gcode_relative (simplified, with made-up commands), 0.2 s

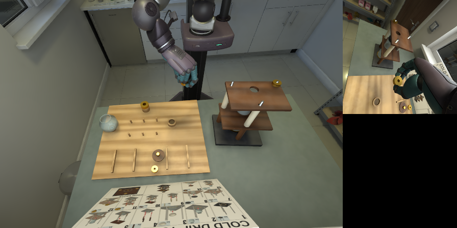R 540 -145 273, 0 0 -100, 54 84 0, 20, tips 15 29 124, 24 64 125, 6 64 125, -10 43 56, -22 42 51. Base. Camera 957 -191 662, -58 -2 -82, 5 100 -5

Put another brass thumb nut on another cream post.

G91 G1 X21.4 Y41.6 Z11.5 A-0.1 B0.1 C5.7 S4.7
